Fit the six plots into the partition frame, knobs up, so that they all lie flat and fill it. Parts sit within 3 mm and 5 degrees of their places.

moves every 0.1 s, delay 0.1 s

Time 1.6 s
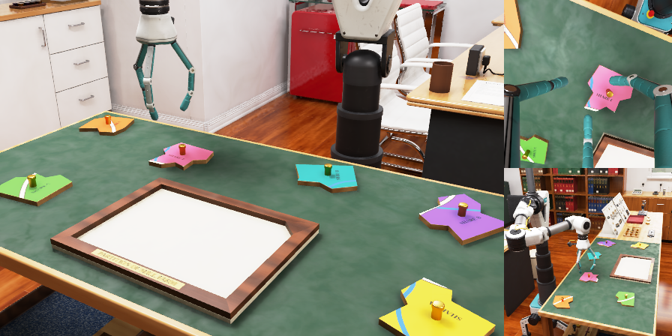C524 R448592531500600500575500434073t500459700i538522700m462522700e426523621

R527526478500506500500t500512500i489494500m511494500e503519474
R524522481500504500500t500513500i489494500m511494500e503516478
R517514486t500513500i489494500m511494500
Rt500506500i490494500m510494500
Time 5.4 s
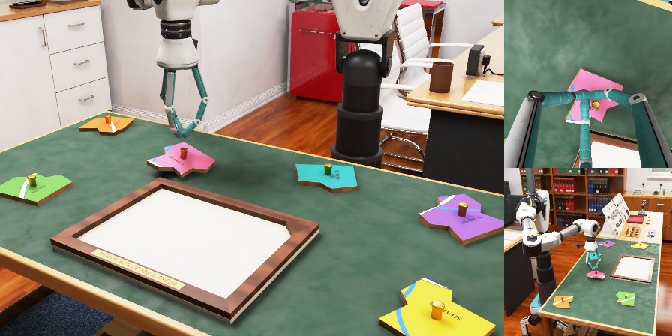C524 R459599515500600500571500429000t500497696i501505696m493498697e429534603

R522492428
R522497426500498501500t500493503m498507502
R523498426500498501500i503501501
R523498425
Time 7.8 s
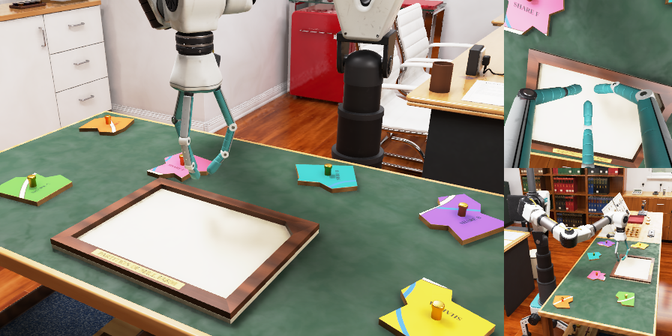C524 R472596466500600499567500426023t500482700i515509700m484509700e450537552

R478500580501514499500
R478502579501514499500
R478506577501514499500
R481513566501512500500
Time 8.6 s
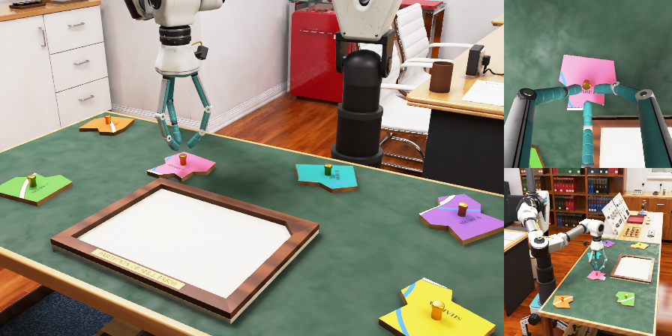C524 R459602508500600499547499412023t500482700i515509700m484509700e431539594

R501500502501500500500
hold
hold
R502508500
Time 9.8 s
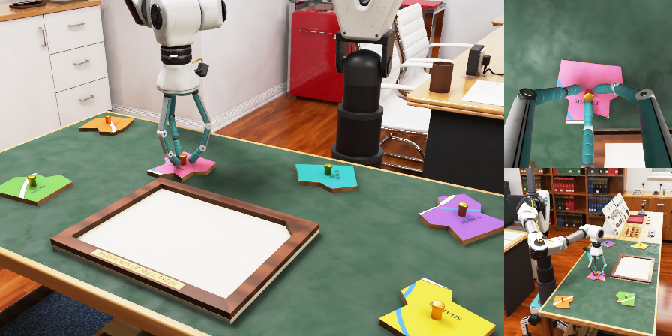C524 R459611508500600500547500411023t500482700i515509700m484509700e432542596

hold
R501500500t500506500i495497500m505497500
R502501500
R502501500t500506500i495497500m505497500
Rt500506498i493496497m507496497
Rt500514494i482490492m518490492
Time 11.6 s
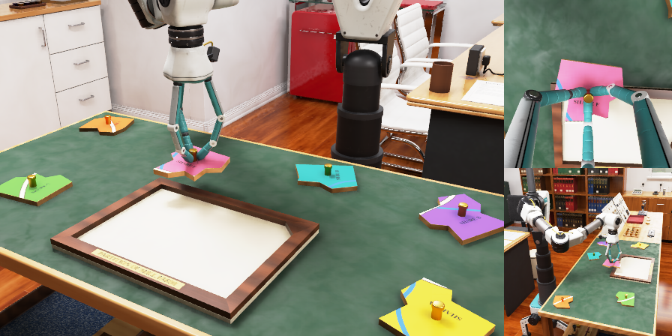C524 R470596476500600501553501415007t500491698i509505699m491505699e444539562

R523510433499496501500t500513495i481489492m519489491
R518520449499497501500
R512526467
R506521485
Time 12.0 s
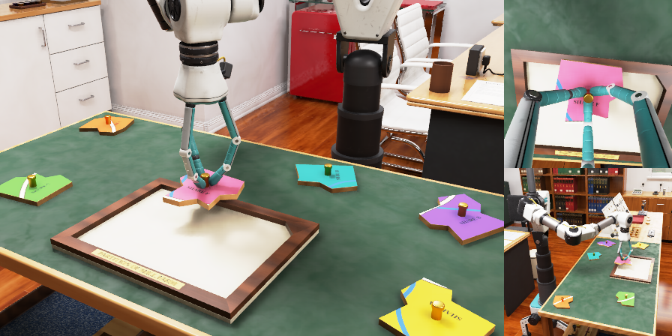C524 R477599454500600501557501418007t500491698i509505699m491505699e458536543

R502512495
R501504499
hold
R501499501499500500500
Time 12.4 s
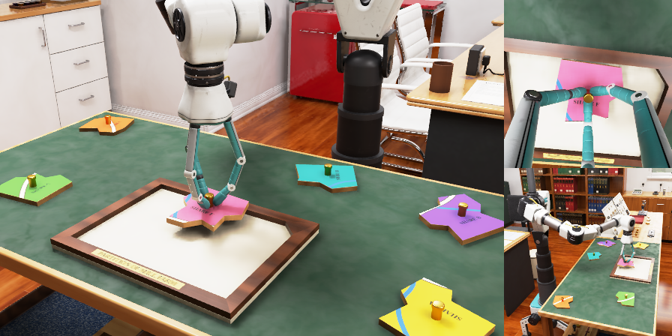C524 R478605450500600500557501418007t500491698i509505699m491505699e462538541

R501499501
hold
hold
R502499500500498500500
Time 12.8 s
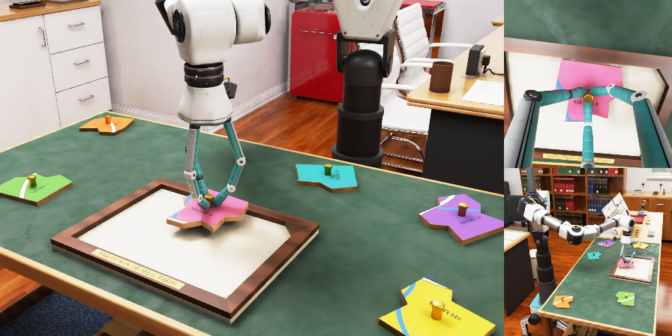C524 R478605450500600500557500418007t500491698i509505699m491505699e462538541

R502500500500497500500
R502504501
R501507501
R502508502
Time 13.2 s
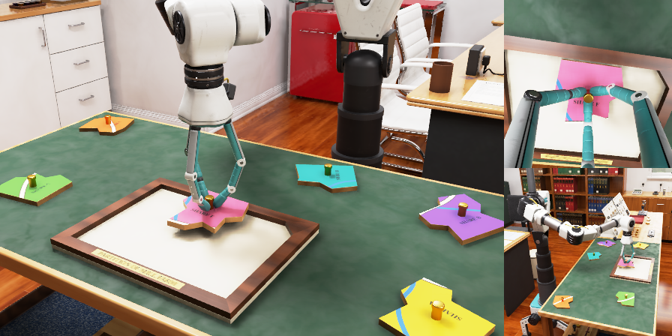C524 R478606450500600500559500419007t500491698i509505699m491505699e462538541

R502507502
R502505502
R502504502i481490492
hold
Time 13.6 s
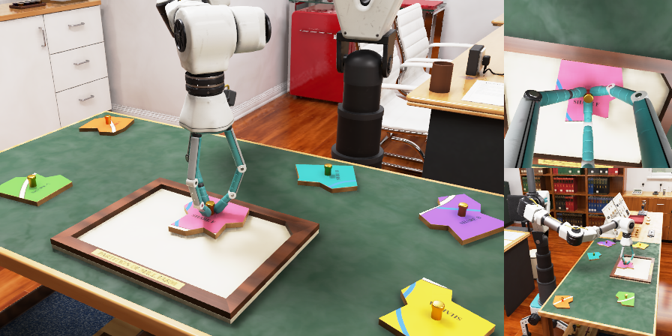C524 R478609451500600500559500419007t500491698i509505699m491505699e462540542

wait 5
R502499502
hold
hold
hold
R502500502t500506498i491495496m510494496
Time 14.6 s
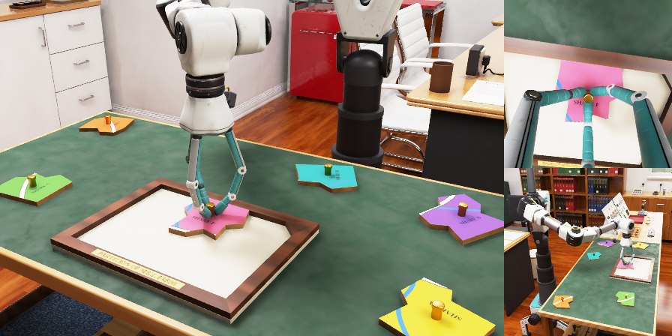C524 R478609451500600500559500419008t500491698i509505699m490506699e462540542

Rt500499500i500500501m501500500
Ri501500500m499500500
Rt500498500i501501500m499501500
R501500501t500498500i502501500m499500500
R501497501t500497500i503501500m499501500
R502482501t500495500i505502500m496502500
R506466501500499500500i504502500m496502500
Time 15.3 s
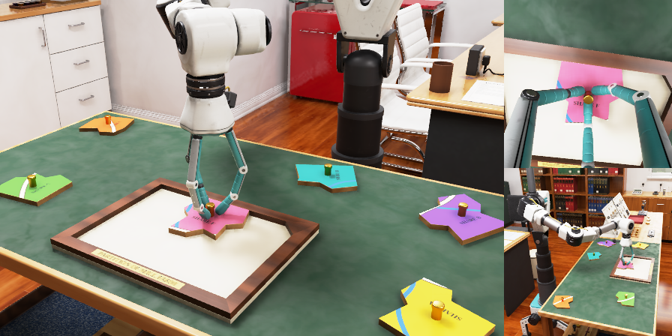C524 R478609451500600500559500419015t500487699i512507699m487508700e462540542

R524458504500495500500t500497501e497484495
R546462509500490500500t500498501m500501500e501488493
R565476513500486500500m501500500
R575487515501483500500
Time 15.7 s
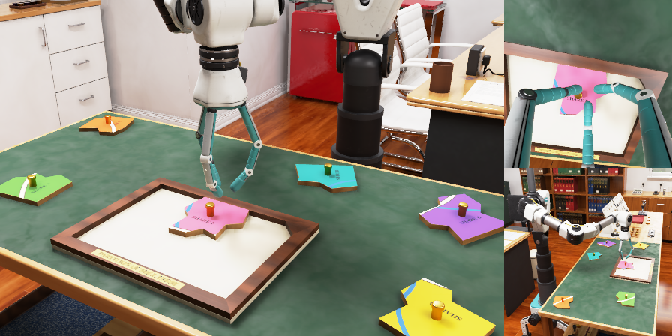C524 R486598453500600500564500423023t500482699i515509699m484510700e461537541

R580494516501482500500
R582498517501481500500
R582499517500480500500e523501483
R582499517500480500500e522492481
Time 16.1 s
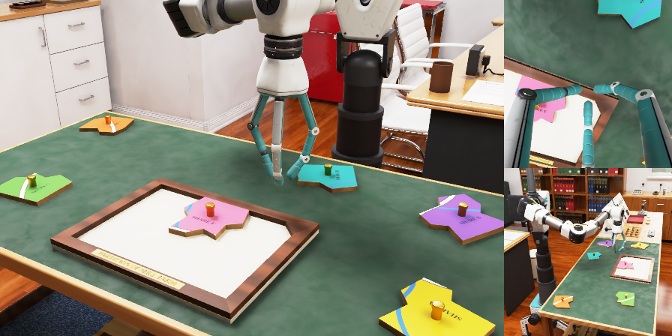C524 R511596458500600500578500438023t500482699i515509699m485509699e466538537

R582499517500480500500e526491479
R581499517500481500500e532494478
R582500517501481499500
R582499517500481499500
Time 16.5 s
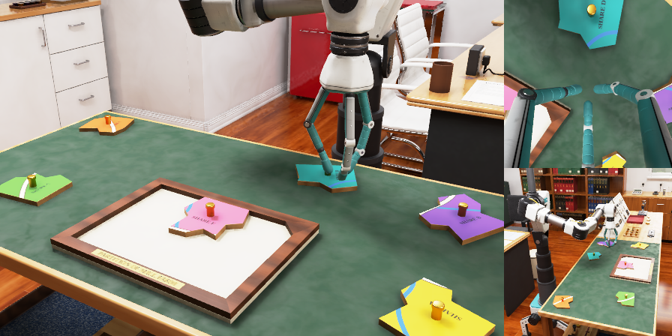C524 R537596463499600500590500456023t500482699i515509699m485509699e475537531

R582499517500481500500
R582499517500480500500
R582500516500481500500
R580502516500482500500
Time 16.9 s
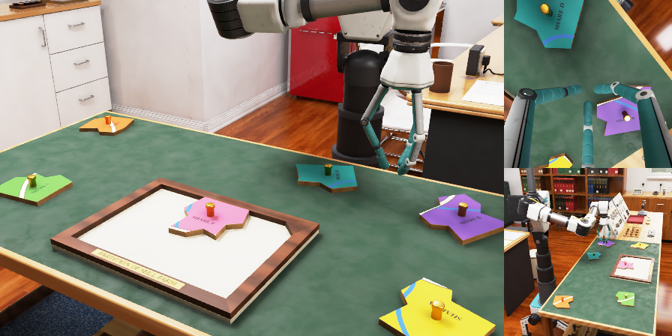C524 R563596468499600500597501476023t500482699i515509699m485509699e489537524

R572505515500486500500
R560507513500490499500
R539506509
hold
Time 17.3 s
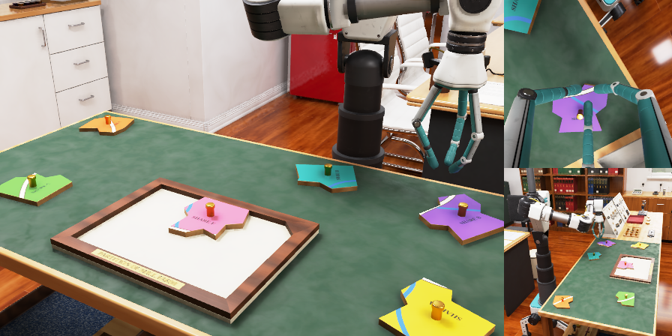C524 R585598472499600500600501491023t500482699i515509699m485509699e506537520

R508501502
hold
hold
hold
hold
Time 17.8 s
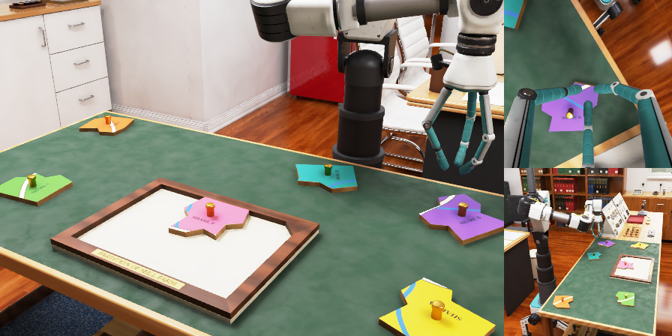C524 R588599473500600500600500493023t500482699i515509699m485509699e510537520

hold
R499499501
R499499500
hold
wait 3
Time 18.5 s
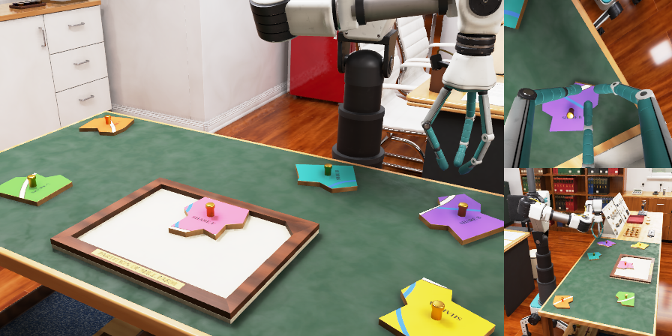C524 R588599473500600500600500493023t500482699i515509699m485509699e509537520

B503503497
B512512490
B523523482
B529530477
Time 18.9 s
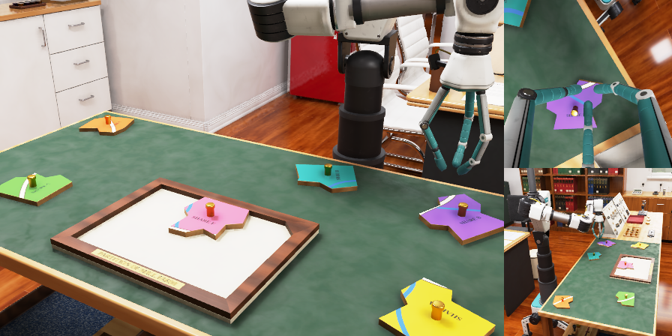C524 R586598469501600500600499491023t500482699i515509699m485509699e509537518

B528530477
R505500500500500501500 B520522483
B509509493
hold
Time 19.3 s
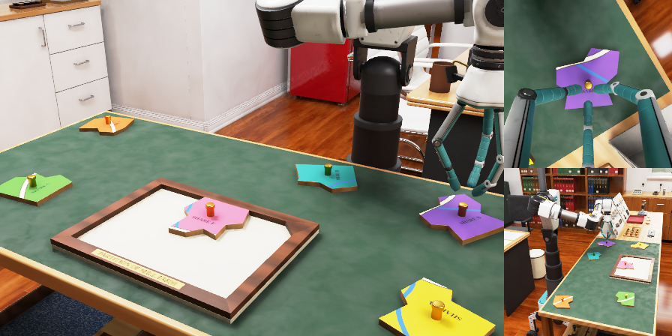C524 R587599452500600501599501485023t500482699i515509699m485509699e512537506

R494496507
hold
hold
hold
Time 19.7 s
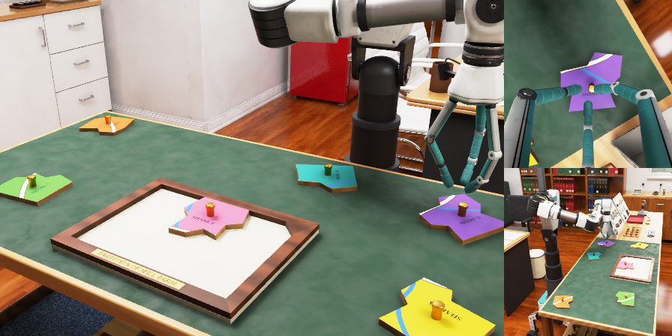C524 R584598454500600500599500485023t500482699i515509699m485509699e509538507

hold
hold
hold
hold
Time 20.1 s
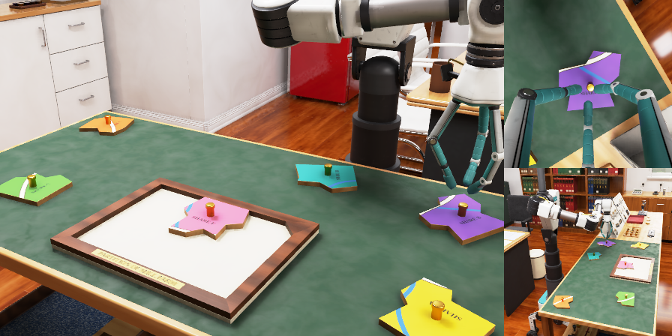C524 R585599454500600500599500485023t500482699i515509699m485509699e511537506

R501501501
R503512500
R505524500
R505532500
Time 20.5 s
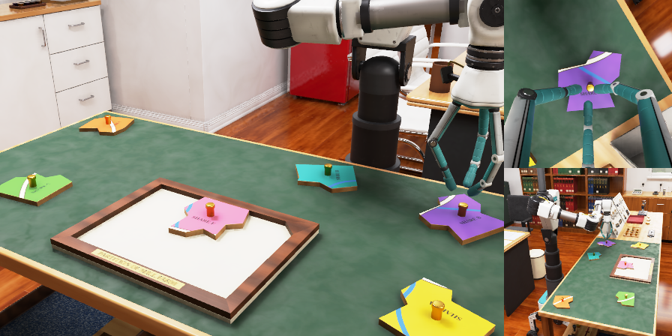C524 R585601454500600500599500485023t500482699i515509699m485509699e511538506

R503532501
R502523501
R501512501
hold
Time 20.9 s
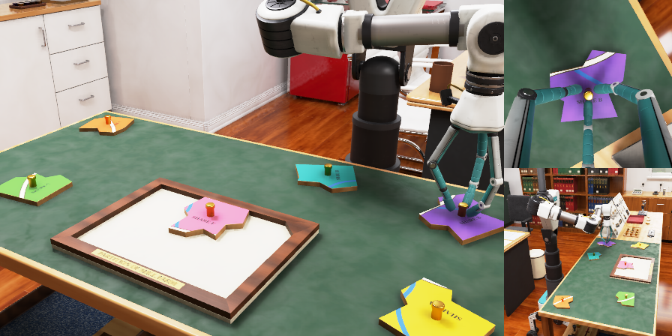C524 R586610454500600500599500485023t500482699i515509699m485509699e512542508

hold
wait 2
R500500501t500505500i496498500m504497500
R500501500
Rt500505500i496498500m504497500
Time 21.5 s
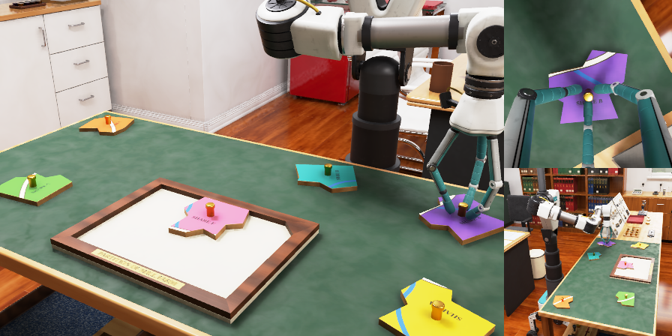C524 R586611454500600500599500485020t500483700i514508699m486509700e512543508

Rt500504498i495497498m505497498
Rt500517494i479488491m521488491
R501496501t500524489i469482484m530483484
R499480501
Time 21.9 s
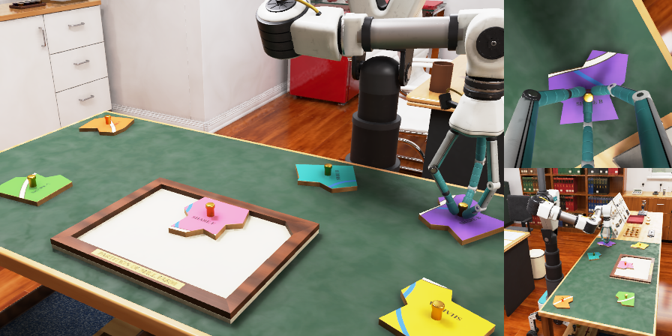C524 R586611453500600500599500485008t500490698i510506699m491505698e512543508

R494463500500502500500t500521491i471483485
R476456495500506500500i471482485m529484485
R455458491500511500500t500523490i467479482m533482482e462470499
R435471487500516500500t500527488i463477478m537480479e449472505
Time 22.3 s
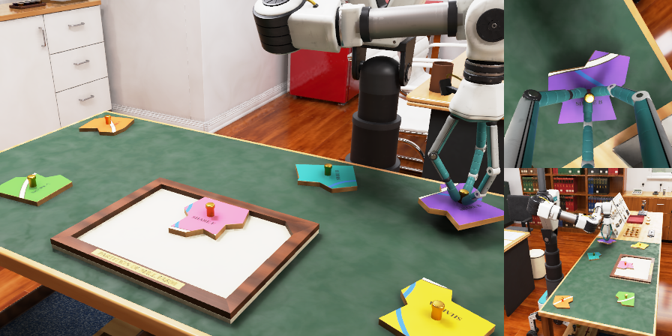C524 R584603453500600500599500483006t500492697i509506698m491505698e510540507

R423483485500519500500t500530486i459475475m540477475e446478510
R419492484500521500500t500531485i457474473m542476474
R417496483500521500500i458474473m542477474
R417498483500522500500
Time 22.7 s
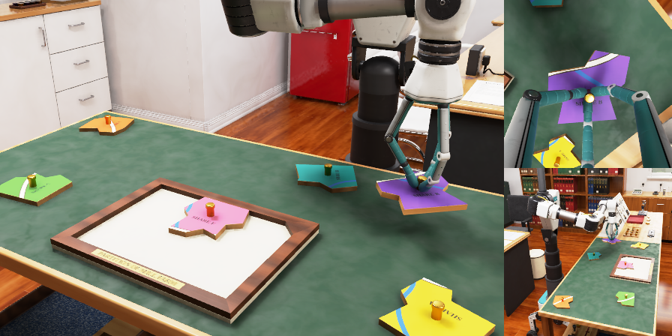C524 R562596448500600500594500465006t500492697i509506698m492504698e494533510

R416499483500522501500
R417499484500522501500
R417498484500521501500
R417498483500521501500
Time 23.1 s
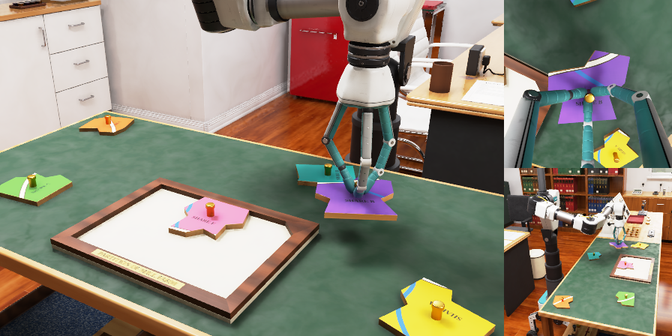C524 R535596442500600500582500443006t500492697i509506698m492505698e480532516

R418498483500522501500
R418498483500522501500
R418498483500522501500e485490509
R417498483500521501500e489488506
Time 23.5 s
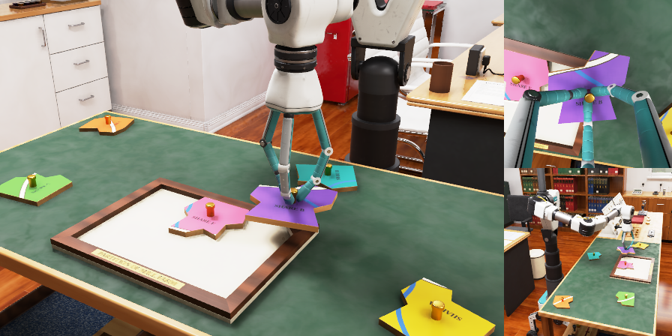C524 R508596437500600500566500425006t500492697i509506698m492505698e472531521

R417499483499521501500t500530486m542478474e493488502
R418502483499520500500e500490497
R422507485499518500500
R439518488499512501500
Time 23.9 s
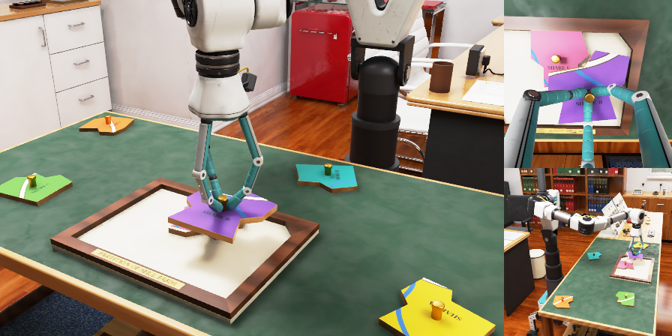C524 R481596431500600501547500412006t500492697i509506698m492505698e470527522

R460526493
R481523497
R492514499500501501500
hold
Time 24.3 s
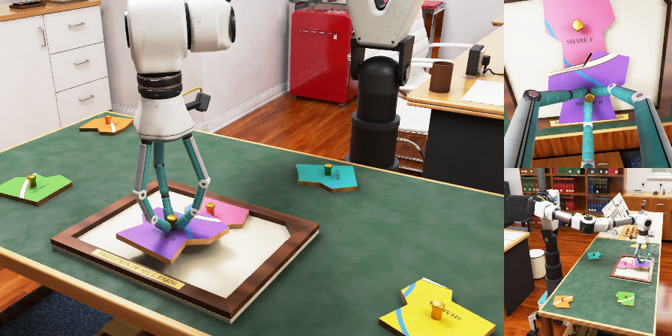C524 R465603427500600500538500407006t500492697i509506698m492505698e473527520

hold
hold
hold
Rt500529487m542479474
hold
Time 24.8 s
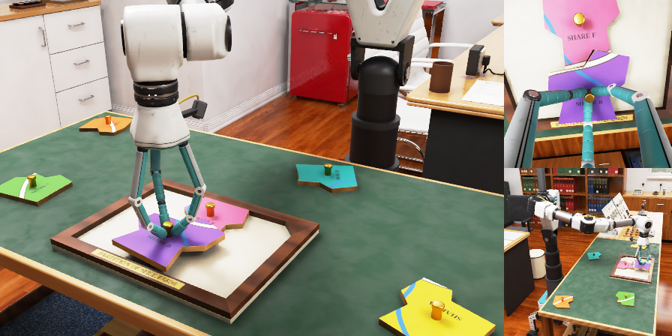C524 R464605427500600500537500407006t500492697i509506698m492505698e474528519

R503498501
R504497501
hold
hold
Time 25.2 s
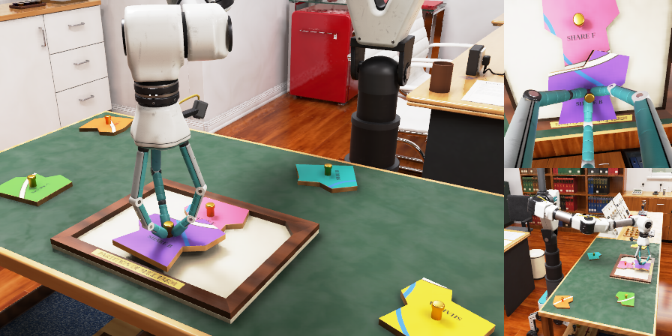C524 R464605427500600500537500407006t500492697i509506698m492505698e474528519

hold
R500500501500497498500
R499501500501495495500
R499503500501495494500
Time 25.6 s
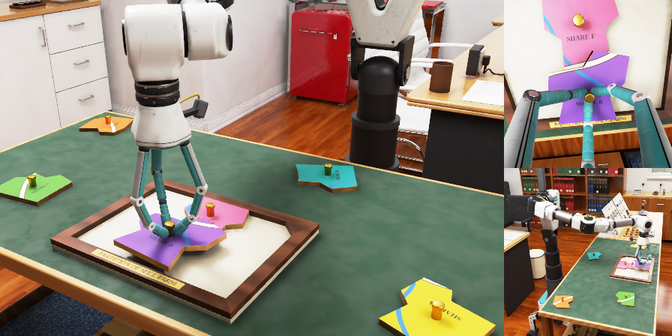C524 R464605427501600500539500408006t500492697i509506698m492505698e474528519

R499503500501497494500
R500502500
R500501499
R501501500500500502500
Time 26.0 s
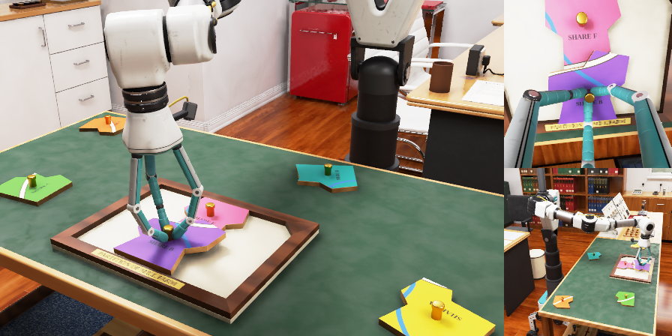C524 R464606427507600502542499409006t500492697i509506698m492505698e478527516

R503503501499500504500
R504505502499500506500
R504505503498500506500
R503505503498500505500
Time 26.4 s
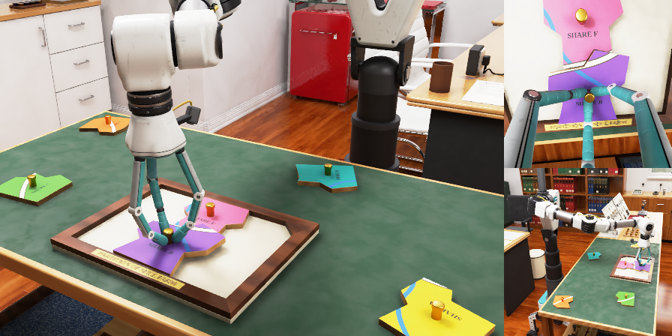C524 R464608426503600501542500409006t500492697i509506698m492505698e477528517

R503503503
hold
R502500502
hold
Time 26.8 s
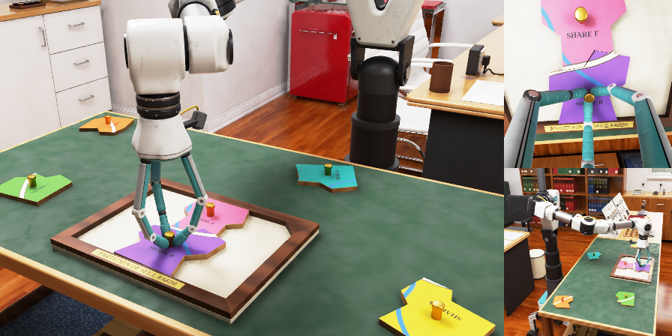C524 R464609427500600500542500409006t500492697i509506698m492505698e475530519

hold
Rt500528487i458474472m543480474
hold
Rt500521491i467480481m533484482
R501499501t500507497i488493495m512494495
Rt500499500i500500501m499500500
R501500501t500499500i501501500m499501500
Rt500499500i501501500m499501500
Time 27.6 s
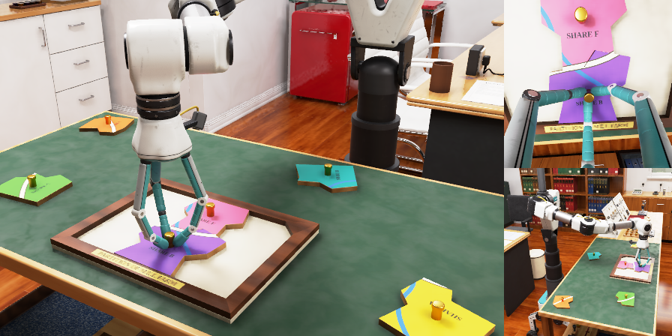C524 R464609427500600499542500409008t500490697i510507699m491505698e475530519

Rt500498500i501501500m499501500
R501496501t500495500i504502500m495503500
R501482501t500493501i506503500
R498467504i506502501m495503501
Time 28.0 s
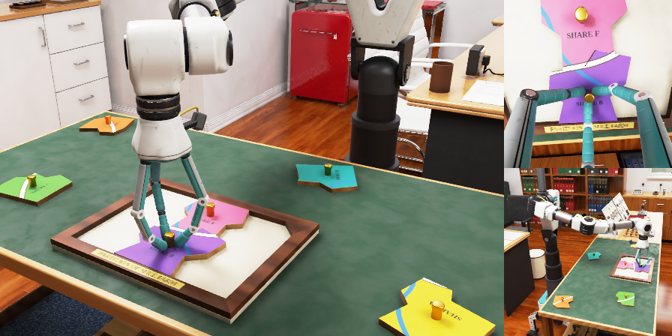C524 R464610427500600500542500409014t500487697i512508699m488507698e475530519

R485459514t500497502i502501501
R470462526t500498501
R454474538
R445485544
